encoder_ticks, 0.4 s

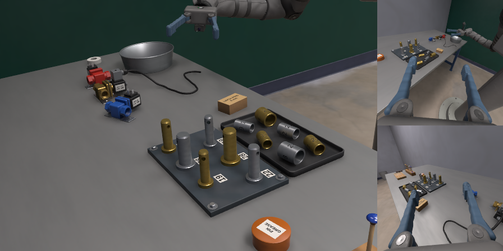R joints -40 25 60 111 -77 68 -94, 332 -560 184, 94 31 -12, 32 -94 9, 122. L joints 13 37 -5 121 -98 90 -76, 412 108 243, 3 -97 -24, -100 -3 0, 124. Camera 1342 37 481, -75 -48 -45, -50 86 -8
1591,2338,2735,3311,1170,2817,976,122,2197,2468,1989,3428,934,3071,1187,124

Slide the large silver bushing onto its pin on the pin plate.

1570,2391,2681,3353,1141,2772,1233,46,2197,2468,1989,3428,934,3071,1187,124
